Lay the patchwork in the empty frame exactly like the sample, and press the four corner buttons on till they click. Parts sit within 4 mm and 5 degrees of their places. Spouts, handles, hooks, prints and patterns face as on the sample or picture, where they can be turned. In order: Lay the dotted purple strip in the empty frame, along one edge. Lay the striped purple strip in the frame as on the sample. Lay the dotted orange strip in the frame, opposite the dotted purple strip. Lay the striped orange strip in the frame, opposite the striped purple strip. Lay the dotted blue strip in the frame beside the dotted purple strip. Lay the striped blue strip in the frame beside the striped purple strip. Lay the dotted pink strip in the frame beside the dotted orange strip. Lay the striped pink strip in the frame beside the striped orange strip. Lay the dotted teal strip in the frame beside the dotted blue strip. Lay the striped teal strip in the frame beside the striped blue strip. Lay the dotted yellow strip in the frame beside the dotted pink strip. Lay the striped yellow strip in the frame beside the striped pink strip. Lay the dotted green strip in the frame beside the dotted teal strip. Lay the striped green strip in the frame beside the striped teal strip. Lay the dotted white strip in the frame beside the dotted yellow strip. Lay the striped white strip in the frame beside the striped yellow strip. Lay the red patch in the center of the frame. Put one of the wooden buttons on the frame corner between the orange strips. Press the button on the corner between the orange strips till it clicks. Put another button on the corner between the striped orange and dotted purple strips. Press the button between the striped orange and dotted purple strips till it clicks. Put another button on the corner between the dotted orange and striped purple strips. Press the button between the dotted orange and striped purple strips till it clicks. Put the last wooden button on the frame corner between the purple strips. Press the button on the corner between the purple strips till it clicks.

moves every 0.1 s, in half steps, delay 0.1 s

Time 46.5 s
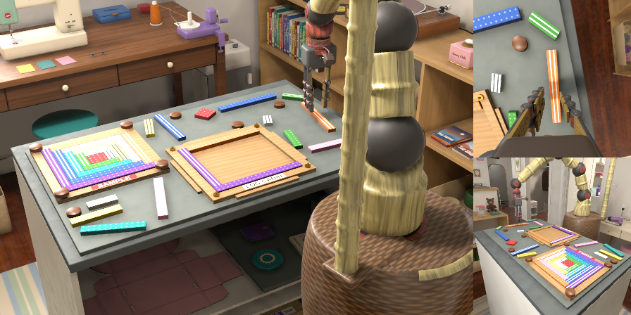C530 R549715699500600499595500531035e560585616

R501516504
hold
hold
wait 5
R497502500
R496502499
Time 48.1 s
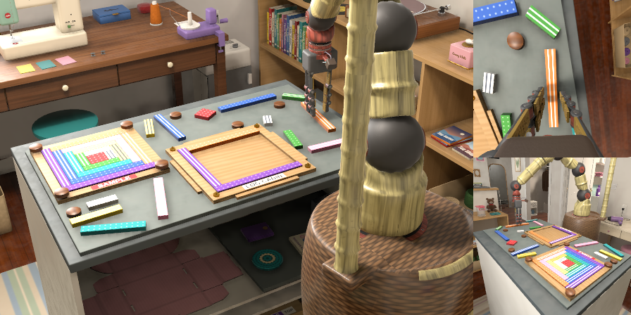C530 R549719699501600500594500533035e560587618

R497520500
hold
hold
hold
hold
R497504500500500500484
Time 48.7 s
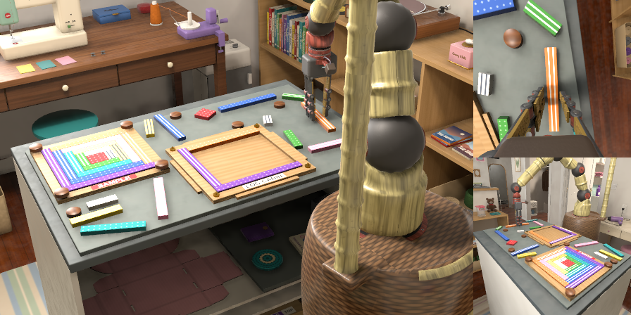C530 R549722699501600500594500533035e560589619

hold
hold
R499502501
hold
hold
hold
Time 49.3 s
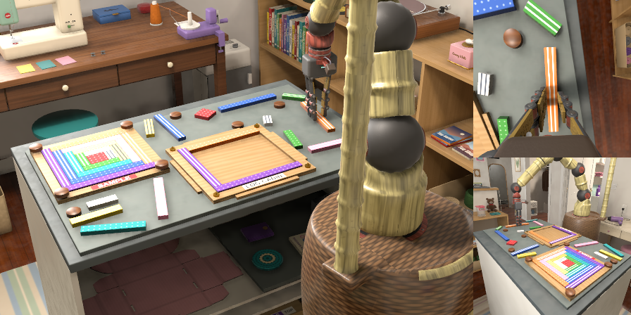C530 R549722699500600500594500533024e560589619

R497502500500500500493
R497498500500500500504
R494482497
R490462490500498500500
R478454474500496500500
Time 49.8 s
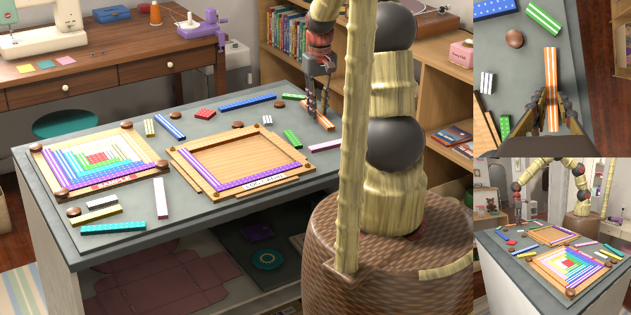C530 R549719699500600500594500533024e560588618

R464458454501496499500
R449470435501494499500
R441480421501492499500
R434492411501492499500
R431500405503492500500
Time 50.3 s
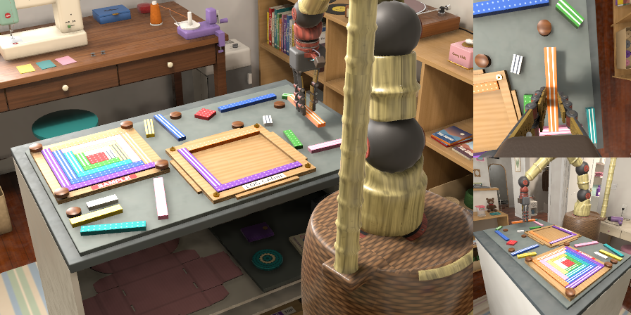C530 R538710683501600502593498538024e557578605

R430502404501492499500
R431502405500492500500
R432504412500492500500
R439506420501492501500
R452514435500494500500
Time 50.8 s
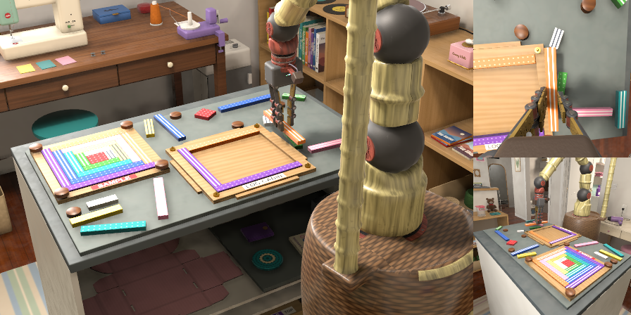C530 R520710659502600505590496544024e552572588

R464524451500494500500
R478530474501496499500
R489528488501498496500
R496516499
hold
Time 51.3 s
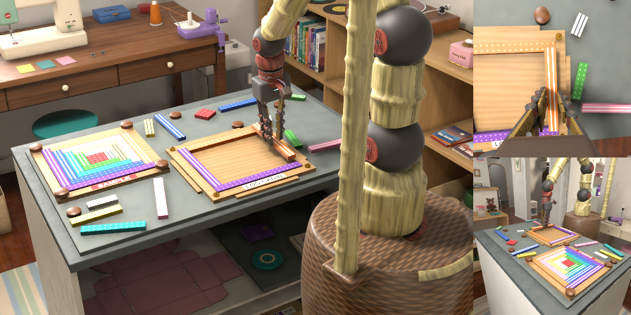C530 R514715650504600507588493547024e548572584

R497502503
hold
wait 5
R501504501
R503504503
hold
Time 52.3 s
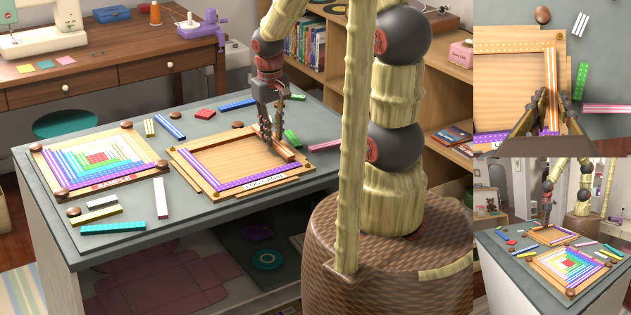C530 R514716650504600507588493547024e548572585

hold
hold
R500508500
R501514499
R503518494
R504516493
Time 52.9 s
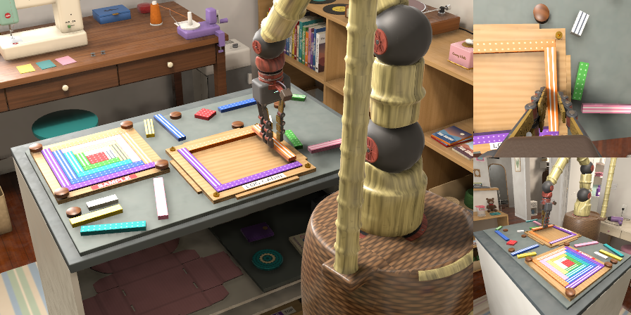C530 R514717650504600507588493547024e548572585

R503516497497500500500
R501518501494500497500
R501520504493500496500
R503514506
hold
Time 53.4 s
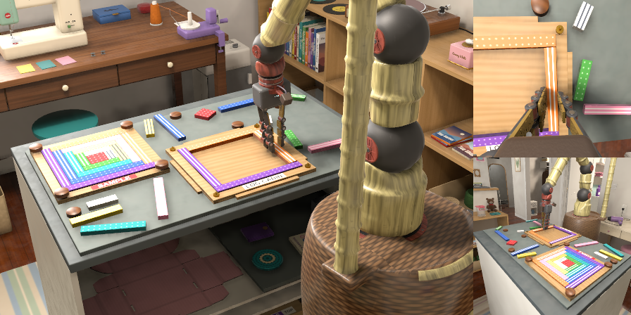C530 R515720649506600504588493548024e546574588

hold
R503506503499500499511
hold
hold
hold
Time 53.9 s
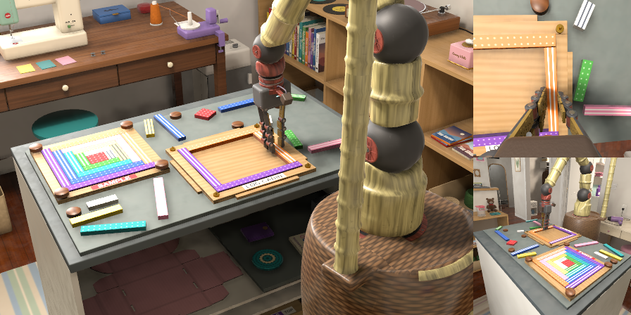C530 R515721649506600503588494548024e546574589

hold
R500504503
hold
hold
R499500501
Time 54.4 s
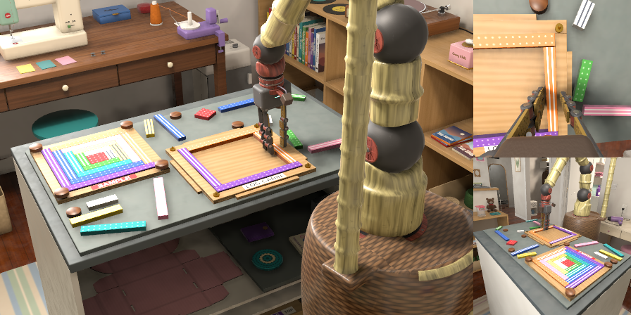C530 R516721649506600503587493548035e546575589

R499482504
R498462510500496500500
R494454525500486500500
R491462537500476500500
R488480554499468501500
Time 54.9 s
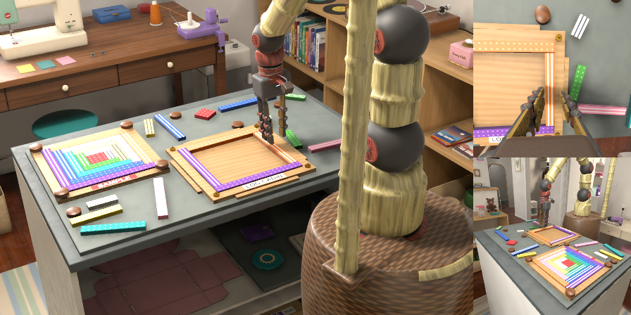C530 R515713652506600503584493554035e548572586

R485494565499462501500
R482504573499460501500
R482504576499458501500
R483504577499458501500
R483504577500460500500
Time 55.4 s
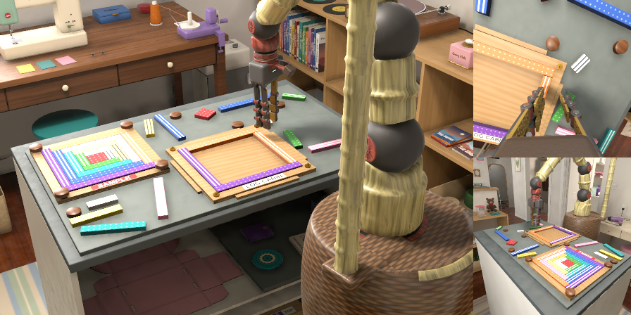C530 R511711670503600503561496579035e545576596

R482502579501460501500
R480502577501460501500
R482504576499460501500
R482504576499460501500
R483504577500460500500
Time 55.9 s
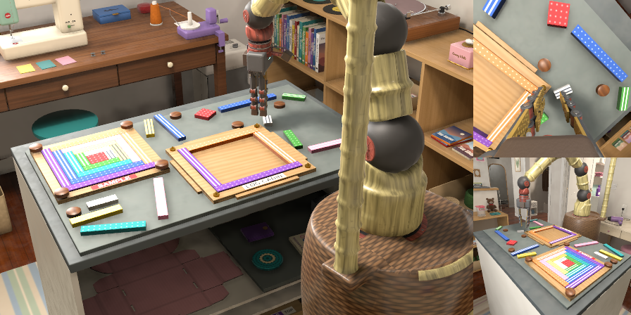C530 R506711689501600502528498596035e542583609

R483502577500460500500
R482504576500458500500
R482504576500458500500
R482504576500460500500
R482504576499460501500
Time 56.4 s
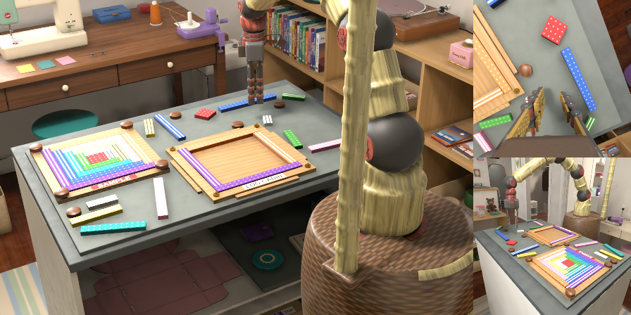C530 R502711709500600501491499600035e538594622

R483508572499460501500
R485514565500460500500
R486524552500464500500
R488530539500472500500
R492532524500482500500
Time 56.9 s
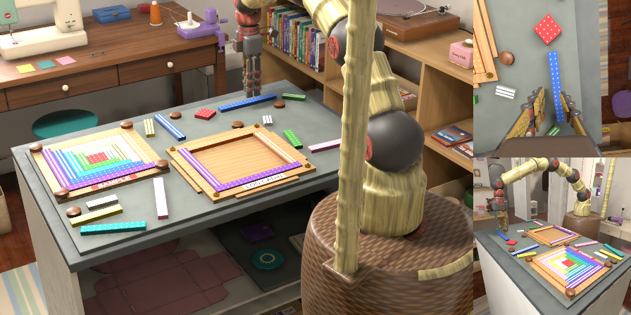C530 R498714725500600499458501591035e535609635

R496528513503492500500
R499518504
hold
R497502500500500500500
hold
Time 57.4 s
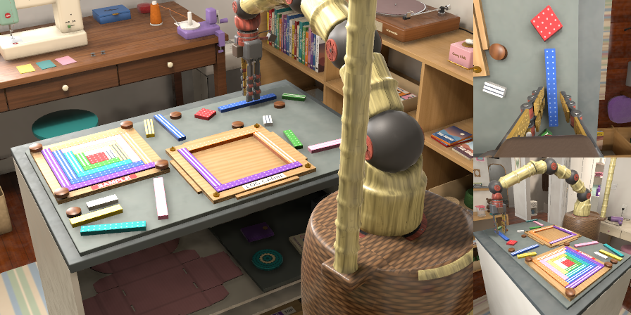C530 R498718728500600500453500588035e534614638

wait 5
R499502499
hold
hold
hold
R497512500
R497520500
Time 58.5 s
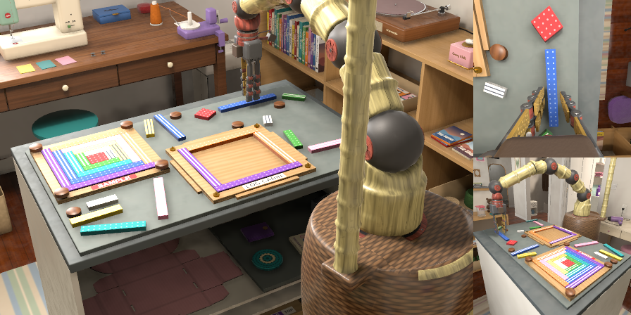C530 R498718728500600499453500588035e534614638

R497524500
R497520500
hold
hold
R500502500
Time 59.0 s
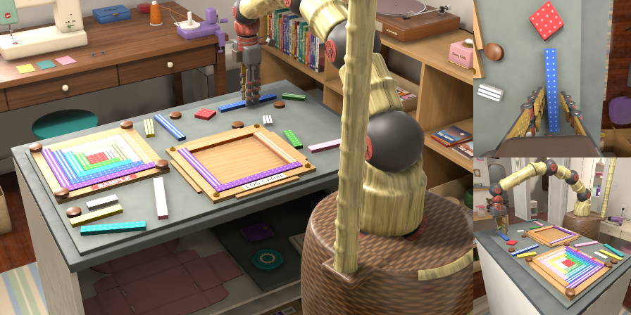C530 R497722727500600499453501588035e534616638

R500504500
hold
hold
R499502501500500500484
hold
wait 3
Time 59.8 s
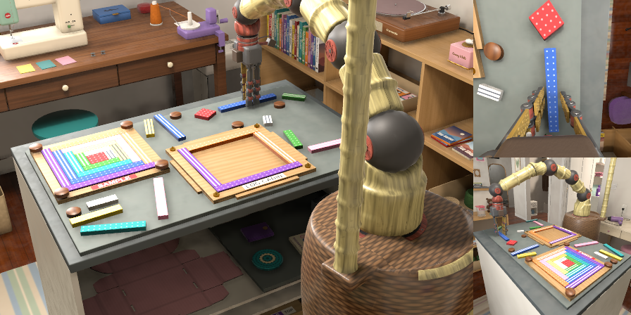C530 R498722728500600499453500588033e534616638

hold
hold
hold
R497492497500500500493
R499472493500500500504
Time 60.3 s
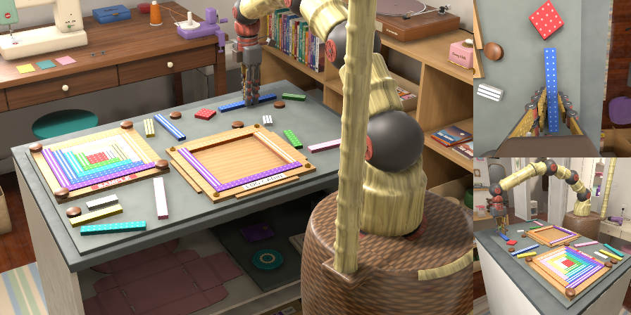C530 R498722728500600499453500588024e534616638

R499454479499500499500
R501452458
R500464434497500497500
R502474412496500496500
R502486398494500494500
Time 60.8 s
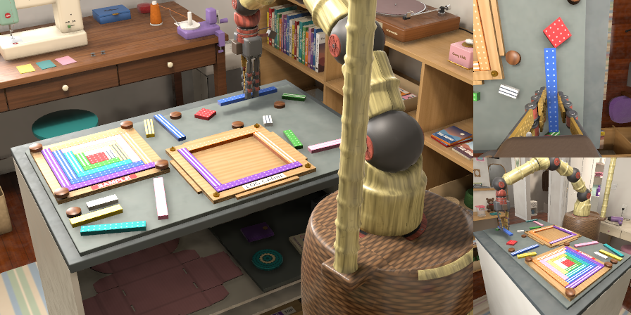C530 R498712719500600499453501588024e535605631

R502494390494500494500
R504502385493498496500
R504504385493500496500
R502504387493500496500
R502502387493500496500
